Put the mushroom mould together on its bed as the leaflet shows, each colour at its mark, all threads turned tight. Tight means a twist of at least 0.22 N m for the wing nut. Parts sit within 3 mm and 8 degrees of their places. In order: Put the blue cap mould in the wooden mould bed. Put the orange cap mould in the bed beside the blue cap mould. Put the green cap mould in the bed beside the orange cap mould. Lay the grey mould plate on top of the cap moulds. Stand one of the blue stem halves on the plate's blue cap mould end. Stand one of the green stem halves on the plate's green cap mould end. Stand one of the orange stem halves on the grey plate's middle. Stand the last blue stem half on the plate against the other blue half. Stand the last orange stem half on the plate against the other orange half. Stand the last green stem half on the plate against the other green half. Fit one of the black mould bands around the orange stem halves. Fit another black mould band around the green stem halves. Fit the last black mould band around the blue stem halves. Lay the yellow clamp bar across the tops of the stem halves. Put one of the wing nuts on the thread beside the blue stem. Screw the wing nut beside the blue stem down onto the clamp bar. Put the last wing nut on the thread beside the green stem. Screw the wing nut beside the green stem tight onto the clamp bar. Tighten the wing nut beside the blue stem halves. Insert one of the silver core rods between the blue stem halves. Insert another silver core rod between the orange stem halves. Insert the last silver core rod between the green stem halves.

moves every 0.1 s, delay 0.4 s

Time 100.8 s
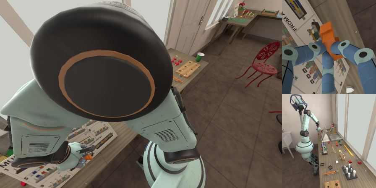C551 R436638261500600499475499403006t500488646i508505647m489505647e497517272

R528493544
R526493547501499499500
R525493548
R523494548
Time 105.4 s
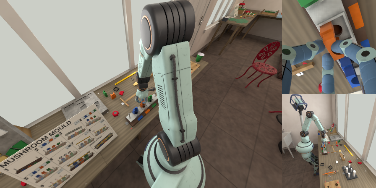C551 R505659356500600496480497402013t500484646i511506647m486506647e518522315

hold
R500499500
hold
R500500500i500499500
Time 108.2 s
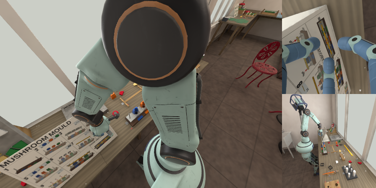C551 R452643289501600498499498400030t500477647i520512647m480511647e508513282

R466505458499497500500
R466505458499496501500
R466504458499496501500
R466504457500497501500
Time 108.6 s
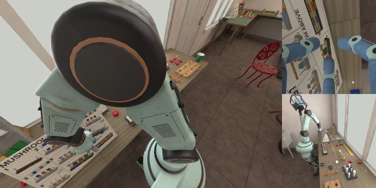C551 R438644270500600499504499400030t500477647i520512647m480511647e498517277

R466505458500497501500
R466505458499497500500
R466504458499496500500
R466504458500496501500
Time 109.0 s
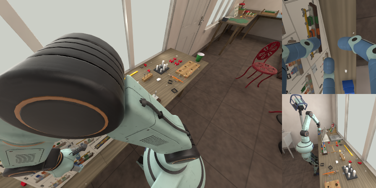C551 R423646252500600499509499400030t500477647i520512647m480511647e486523269

R466504458500497501500
R466504458500497501500
R466504458500497501500
R467504458500497500500
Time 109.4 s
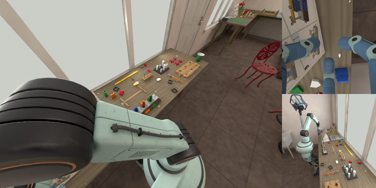C551 R409648233501600499514499401030t500477647i520512647m480511647e475532259

R468504460499497500500
R470504463499497501500
R475503471500497501500
R483502480500498501500
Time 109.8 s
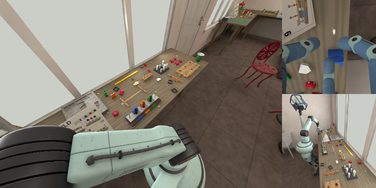C551 R394650214501600500519500402030t500477647i520512647m480511647e465546248

R492501490
hold
R499499500
hold
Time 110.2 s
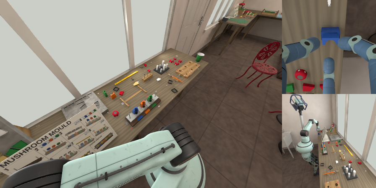C551 R383651200501600501523500403030t500477647i520512647m480511647e458565238

hold
R500508500
R500517500
R500523500
R500525500
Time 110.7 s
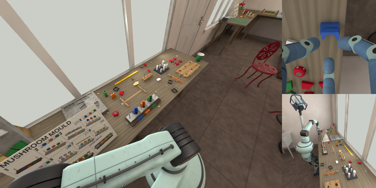C551 R381651198500600500523500403030t500477647i520512647m480511647e457569236

R500523500
R500520500
R500516500
R500514500
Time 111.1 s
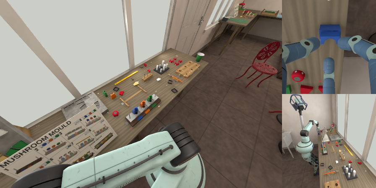C551 R381657198500600500523500403030t500477647i520512647m480511647e456571236

R500509500
R500503500
hold
hold
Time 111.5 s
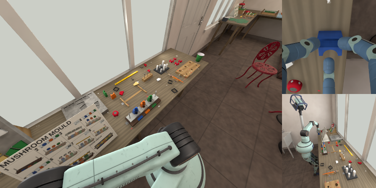C551 R381666198500600500523500403030t500477647i520512647m480511647e455576235

Rt500512500i490494500m509495501
hold
Rt500509500m510494500
Rm508495499
hold
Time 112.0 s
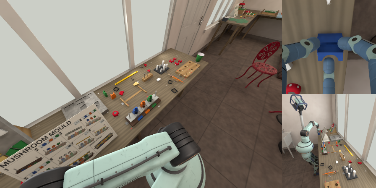C551 R381669198500600500523500403030t500477647i520512647m480511647e454577235

Rm507496498
Rt500502499i498500499m510495495
Rt500503499i497500499m512494494
Ri495501498m513493492
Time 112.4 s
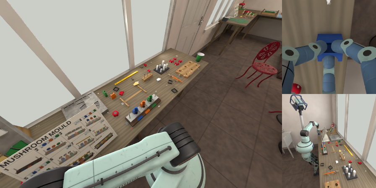C551 R381669198500600500523500403009t500488647i511506647m489506648e454577235

Rt500504498i494502498m514492491
Ri493502498m514491490
hold
R500498500
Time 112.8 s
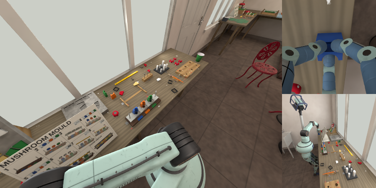C551 R381669198500600500523500403007t500488647i512505647m492505648e454577235

R501490501
R503479503
R509468510500503500500
R516460518500507500500
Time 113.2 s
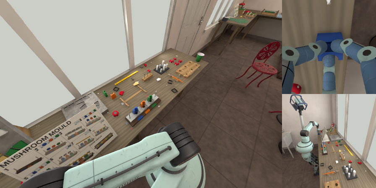C551 R381669198500600500523500403006t500488647i511505647m492505647e454577235

R521458524500509500500
R524461528500509500500
R529470533500511499500
R533480537500513499500
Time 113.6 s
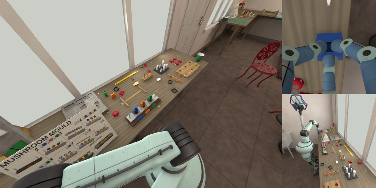C551 R383660200500600500522500402006t500488647i511505647m492505647e457568237

R535488539500514499500
R536493541500514499500
R536495541501514499500
R536495542501514499500
